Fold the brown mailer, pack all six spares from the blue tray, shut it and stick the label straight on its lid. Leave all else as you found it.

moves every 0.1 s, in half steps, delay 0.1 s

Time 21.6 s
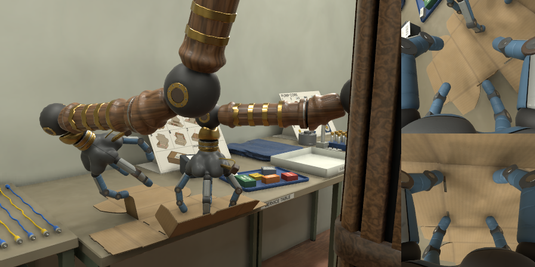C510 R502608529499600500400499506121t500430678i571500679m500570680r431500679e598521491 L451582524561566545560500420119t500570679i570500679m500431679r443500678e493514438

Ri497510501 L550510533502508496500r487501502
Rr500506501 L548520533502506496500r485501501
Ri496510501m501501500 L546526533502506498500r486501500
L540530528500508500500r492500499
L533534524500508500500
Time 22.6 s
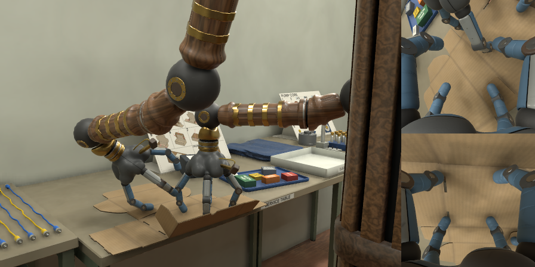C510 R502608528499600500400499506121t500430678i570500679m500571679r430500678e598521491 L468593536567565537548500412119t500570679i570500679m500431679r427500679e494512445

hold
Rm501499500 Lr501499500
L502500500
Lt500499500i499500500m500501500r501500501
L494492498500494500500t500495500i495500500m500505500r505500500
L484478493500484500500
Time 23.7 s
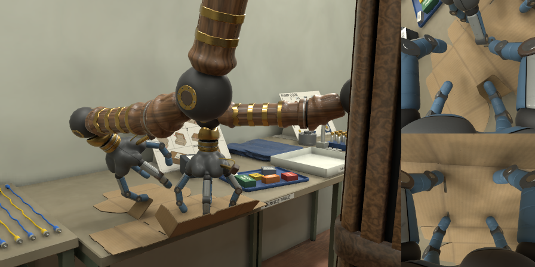C510 R502608528500600500400500505120t500430678i570500678m500570679r430500679e598521491 L462586532557569544561500421104t500561679i562500679m500438679r438500679e500516435

Rt500500501 L475482474485496515500t500495500i495500500m500505500r505500500
Ri495511502 L479488479483494515500t500495500i495500500m500505500r505500500
L483494485481492511500t500495500i495500500m500505500r505500500
L487500491481490509500t500495500i495500500m500505500r505500500
Rr500505502 L488502497484486507500t500495500i495500500m500505500r505500500
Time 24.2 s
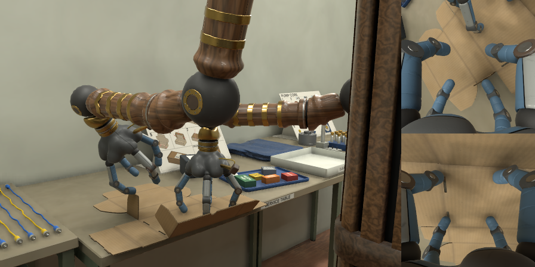C510 R502608528500600500400500505120t500430679i570500679m501570679r430500679e598521491 L455582525544582536567497425088t500554679i555500679m500445679r445500679e502517431

Rm500499500 L492506500484484505500t500495500i495500500m500505500r505500500
L492506500482484505500t500495500i495500500m500505500r505500500
Ri495510501m499499500 L492506502482484505500t500495500i495500500m500505500r505500500
L492508502484484505500t500495500i495500500m500505500r505500500
L492508502484484505500t500495500i495500500m500505500r505500500
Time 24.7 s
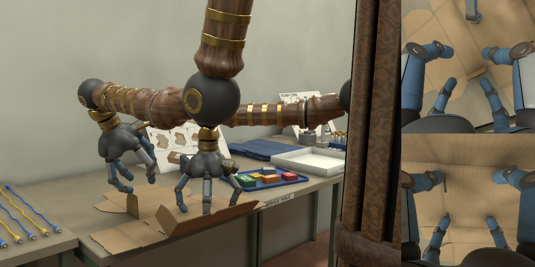C510 R502608528500600500400500505119t500430679i570500679m501569679r430500679e598521491 L452583524535589528577489437073t500545679i548500679m500453679r452500679e503517433

L492506504484484505500t500495500i495500500m500505500r505500500
L494506504484484505500t500495500i495500500m500505500r505500500
L494508502484484505500t500495500i495500500m500505500r505500500
L494508502484484505500t500495500i495500500m500505500r505500500
L492508502482484505500t500495500i495500500m500505500r505500500
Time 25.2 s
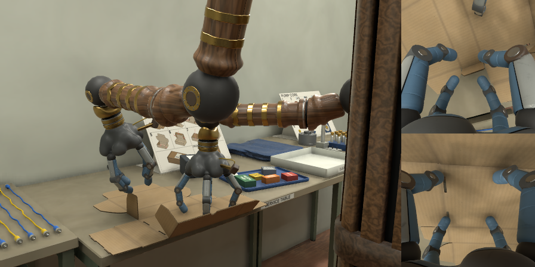C510 R502608528500600500400500505119t500430679i570500679m500569679r430500679e598521491 L450586524527594519586484452057t500537679i540500679m500460679r460500679e502516436

Rm499500501 L492508502482484505500t500495500i495500500m500505500r505500500
Rr501505502 L492508502484484505500t500495500i495500500m500506500r505500500
L494508502484484505500t500495500i494500500m500506500r505500500
L494506502484484505500t500495500i494500500m500506500r505500500
L492508502484484505500t500495500i494500500m500506500r505500500
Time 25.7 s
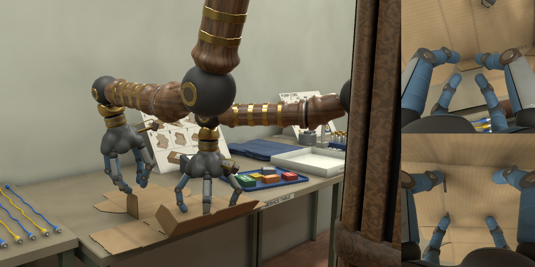C510 R502608528499600500400499505119t500430679i570500679m500569679r430500679e598521491 L448588524521597507593482469041t500529679i533500679m500468679r467500679e501514442

Ri496510501m499501500r501506502 L492510502484484505500t500495500i494500500m500506500r505500500
L492512504484484505500t500495500i494500500m500506500r505500500
Rt500500499 L492518502482484505500t500495500i494500500m500506500r505500500
L494534502486488505500t500495500i494500500m500506500r505500500
L496552502492494504500t500495500i494500500m500506500r505500500
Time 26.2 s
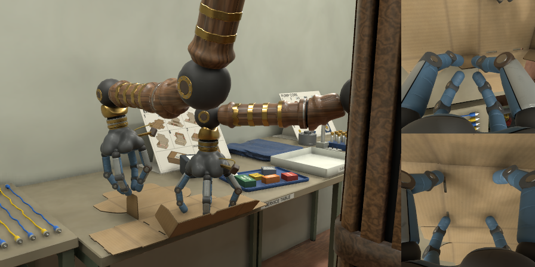C510 R502608528500600500400500505119t500430679i570500679m500569679r430500679e598521491 L445591524517598494598482487025t500521679i524500679m500477680r474500679e499511449

L498544500t500495500i494500499m500507499r506500500
Rm499502500 L500518498t500495500i493500499m500507499r506500500
Rt500500501r501506502 Lt500494500i494500500m500506500r506500500
L500500500t500494500i495500500m500506500r506500500
L500500500500498500500t500500499i494500499m500501499r506500499
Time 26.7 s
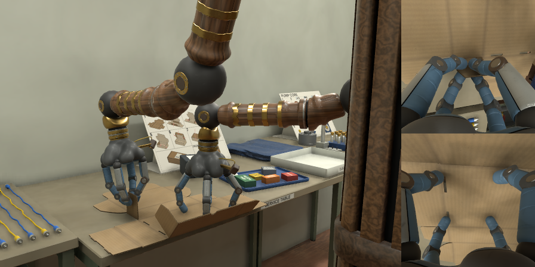C510 R502608528500600500400500505120t500430678i570500679m500570679r430500679e598521491 L445599524516598491598483490009t500514680i515500679m500485680r482500679e497510452

Li493500499r504500499
L500502500t500490495i489500494m501514493r511500494
Lt500480490i477499484m501527484r523501485
Lt500473483i466499472m501537473r534501474
Li465500473m501537473r534501474
